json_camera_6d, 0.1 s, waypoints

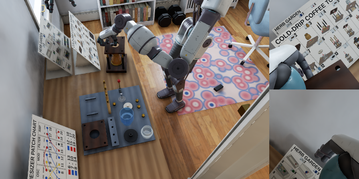R -437 -501 1251, 0 60 80, -91 33 -24, 119, tips 21 -14 152, 30 130 154, 6 130 155. L -186 -303 1445, -1 60 80, 100 -1 2, 18, tips 24 -31 133, 26 -84 135, 9 -55 79. Base. Camera 1162, -1 -60 -80
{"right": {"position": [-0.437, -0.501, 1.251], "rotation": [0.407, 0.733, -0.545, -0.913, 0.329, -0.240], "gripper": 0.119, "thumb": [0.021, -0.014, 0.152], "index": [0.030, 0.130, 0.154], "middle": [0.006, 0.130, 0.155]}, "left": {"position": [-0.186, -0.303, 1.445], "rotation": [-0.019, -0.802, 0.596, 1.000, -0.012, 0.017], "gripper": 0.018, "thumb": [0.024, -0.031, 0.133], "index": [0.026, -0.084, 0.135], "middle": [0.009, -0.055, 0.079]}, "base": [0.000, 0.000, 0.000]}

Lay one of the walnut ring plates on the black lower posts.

{"right": {"position": [-0.437, -0.501, 1.251], "rotation": [0.406, 0.731, -0.549, -0.914, 0.328, -0.240], "gripper": 0.119, "thumb": [0.021, -0.014, 0.152], "index": [0.030, 0.130, 0.154], "middle": [0.006, 0.130, 0.155]}, "left": {"position": [-0.186, -0.294, 1.457], "rotation": [-0.019, -0.803, 0.596, 1.000, -0.012, 0.015], "gripper": 0.004, "thumb": [0.026, -0.046, 0.128], "index": [0.028, -0.068, 0.128], "middle": [0.009, -0.054, 0.080]}, "base": [0.000, 0.000, 0.000]}
